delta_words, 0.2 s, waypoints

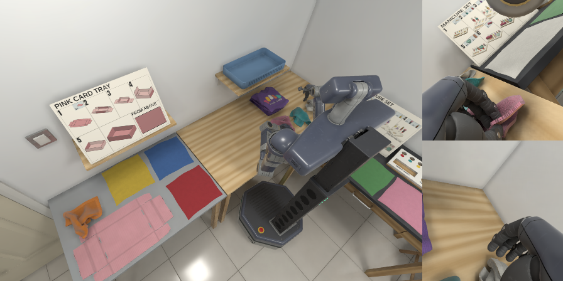R 689 1033 1138, 5 98 20, 22 -21 95, 52, tips 15 14 125, 21 80 126, 4 80 126, -13 81 122, -27 83 109. L 572 1206 904, 42 90 10, -88 43 -21, 3, tips 17 -43 121, 21 -60 125, 4 -61 125, -13 -57 121, -28 -59 109. Base. Camera 1225, 2 81 58, 100 -2 0

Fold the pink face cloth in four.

R right 0 open 1t500501500i500499500m500500500r500499500l500500500 L down 1 close 3t500492497i499508498m500504499r500501501l500501500 B500500500
